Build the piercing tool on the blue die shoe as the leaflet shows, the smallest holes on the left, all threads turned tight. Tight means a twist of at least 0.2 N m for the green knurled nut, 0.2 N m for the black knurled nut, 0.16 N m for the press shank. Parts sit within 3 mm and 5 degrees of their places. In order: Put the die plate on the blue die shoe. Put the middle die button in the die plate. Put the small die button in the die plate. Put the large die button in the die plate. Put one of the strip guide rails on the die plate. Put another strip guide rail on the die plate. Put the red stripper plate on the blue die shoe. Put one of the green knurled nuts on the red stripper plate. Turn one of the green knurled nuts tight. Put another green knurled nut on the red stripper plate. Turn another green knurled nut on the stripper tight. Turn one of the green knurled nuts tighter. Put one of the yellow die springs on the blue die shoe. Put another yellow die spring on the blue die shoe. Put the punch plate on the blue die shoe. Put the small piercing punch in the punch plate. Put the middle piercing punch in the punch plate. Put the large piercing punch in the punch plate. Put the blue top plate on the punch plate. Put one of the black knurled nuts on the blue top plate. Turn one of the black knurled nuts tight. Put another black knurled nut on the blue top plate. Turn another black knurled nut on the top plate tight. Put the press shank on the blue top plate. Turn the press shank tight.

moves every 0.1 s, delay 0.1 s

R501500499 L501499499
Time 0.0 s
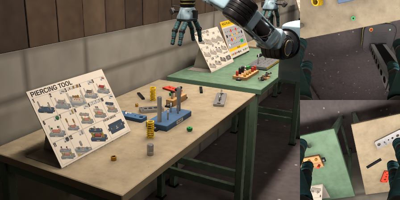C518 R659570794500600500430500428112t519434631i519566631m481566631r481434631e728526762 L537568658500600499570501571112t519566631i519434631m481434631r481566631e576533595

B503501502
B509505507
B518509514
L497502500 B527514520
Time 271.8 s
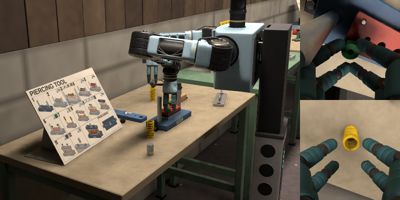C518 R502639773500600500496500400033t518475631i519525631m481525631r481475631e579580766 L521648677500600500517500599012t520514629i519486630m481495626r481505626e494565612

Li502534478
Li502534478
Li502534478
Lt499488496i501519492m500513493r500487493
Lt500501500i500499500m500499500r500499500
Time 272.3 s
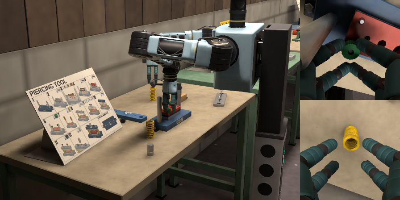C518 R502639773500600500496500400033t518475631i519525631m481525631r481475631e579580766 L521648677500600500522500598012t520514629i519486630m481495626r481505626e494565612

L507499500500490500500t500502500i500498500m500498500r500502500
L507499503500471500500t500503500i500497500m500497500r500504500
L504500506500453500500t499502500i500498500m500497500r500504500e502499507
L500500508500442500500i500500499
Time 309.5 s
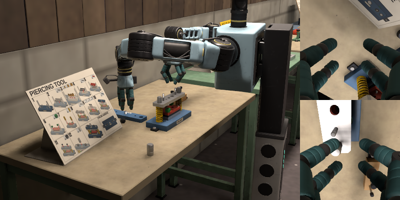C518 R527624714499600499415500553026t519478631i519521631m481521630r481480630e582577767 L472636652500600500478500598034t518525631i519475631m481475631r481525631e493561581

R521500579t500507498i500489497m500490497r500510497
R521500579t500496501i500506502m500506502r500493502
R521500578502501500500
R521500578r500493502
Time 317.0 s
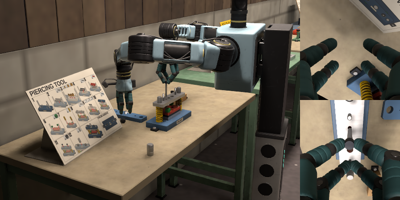C518 R519617688500600500415500553009t519487631i519512631m481507632r481495632e558573752 L471639650500600500478500598034t518525631i519475631m481475631r481525631e493563580

hold
hold
hold
R502500501
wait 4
R501502500
R501505500
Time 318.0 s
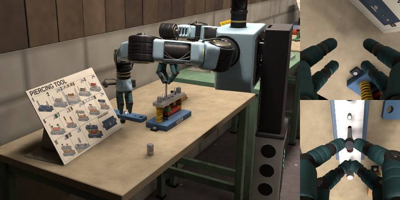C518 R519618688500600500415500553009t519487631i519512631m481507632r481495632e558573753 L471639650500600500478500598034t518525631i519475631m481475631r481525631e493563580

R501507500
R501507500
R501507500
R501506500
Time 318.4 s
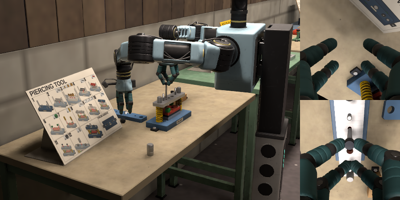C518 R519619688500600500415500553009t519487631i519512631m481507632r481495632e558574753 L471639650500600500478500598034t518525631i519475631m481475631r481525631e493563580

R501506500
R501505500
hold
hold
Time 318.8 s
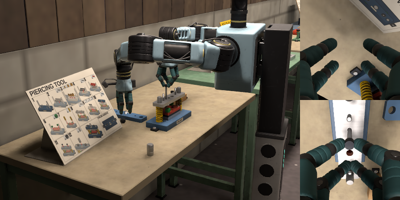C518 R519622688500600500415500553009t519487631i519512631m481507632r481495632e558575753 L471639650500600500478500598034t518525631i519475631m481475631r481525631e493563580

hold
hold
R502501500
R502504500
R502510500
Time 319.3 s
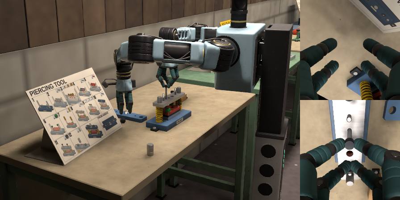C518 R519622688500600500415500553009t519487631i519512631m481507632r481495632e558575753 L471639650500600500478500598034t518525631i519475631m481475631r481525631e493563580

R501515499
R501521499
R501524499
R501524500
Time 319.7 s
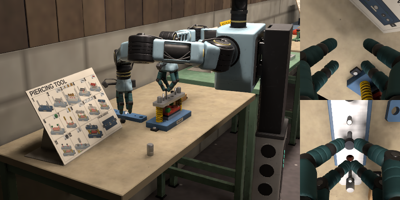C518 R519626688500600500415500553009t519487631i519512631m481507632r481495632e558577753 L471639650500600500478500598034t518525631i519475631m481475631r481525631e493563580

R502522500
R502517500
R501511500
R501506500
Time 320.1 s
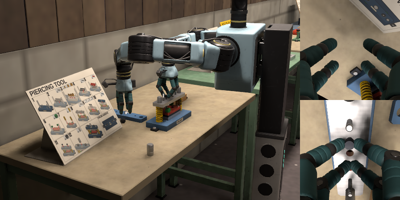C518 R519634688500600500415500553009t519487631i519512631m481507632r481495632e559581753 L471639650500600500478500598034t518525631i519475631m481475631r481525631e493563580

hold
hold
hold
Rt500503498i500495498m500494497r500506497
Rt500500499i500499500m500500501r500500501
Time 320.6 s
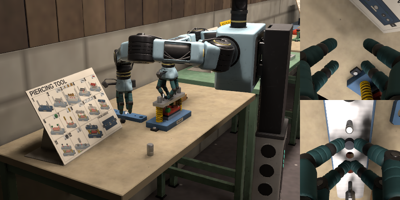C518 R519635688500600500415500553009t519487631i519512631m481507632r481495632e559581753 L471638650500600500478500598034t518525631i519475631m481475631r481525631e493563580

Rt500498500i500502500m500502500r500498500
Rt500496501i500504500m500504500r500496500
Rt500495500i500506499m500510499r500489499
Ri500504500m500509499
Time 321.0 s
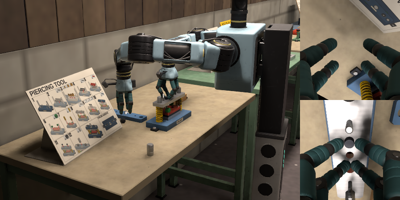C518 R519635688500600500415500553015t519483631i519515631m481509632r481493632e559581753 L471639650500600500478500598034t518525631i519475631m481475631r481525631e493563580

Rt500501500i500501500m500508499r500490499
Rm500503500
R501495500t500497500i500504500m500505500r500493500
R501488500r500496500
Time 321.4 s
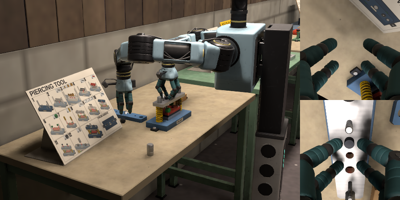C518 R519635688500600500415500553018t519483631i519517631m481518631r481483631e559581753 L471639650500600500478500598034t518525631i519475631m481475631r481525631e493563580

R502478504500503500500
R503468510500508500500
R505467521500518500500
R507475534500529500500e523487519
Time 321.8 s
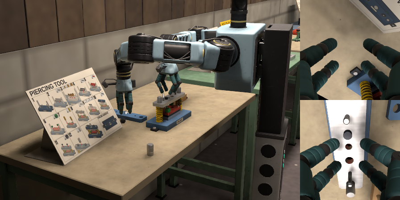C518 R519628690500600500418500558027t519478631i519521631m481521631r481479631e560579754 L471639650500600500478500598034t518525631i519475631m481475631r481525631e493563580

R509486545500541499500e533491525
R510494552500550499500e539494526
R510498554500557499500e541497524
R510499555501560500500
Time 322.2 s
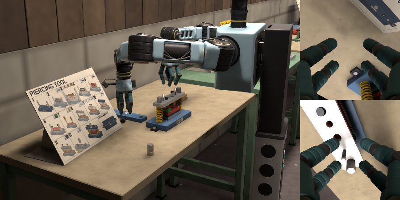C518 R522623703500600499452501587027t519478631i519522631m481521631r481479631e569576761 L471639650500600500478500598034t518525631i519475631m481475631r481525631e493563580

R510499555501561500500
R511500556501561500500
R511500556501561499500
R511500556501561499500
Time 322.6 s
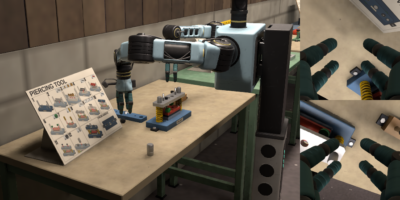C518 R525623721500600499517501598027t519478631i519522631m481521631r481479631e584575768 L471638650500600500478500598034t518525631i519475631m481475631r481525631e493563580

R510500555501558500500
R510503554501554500500
R509512548501546500500
R508525538501536500500
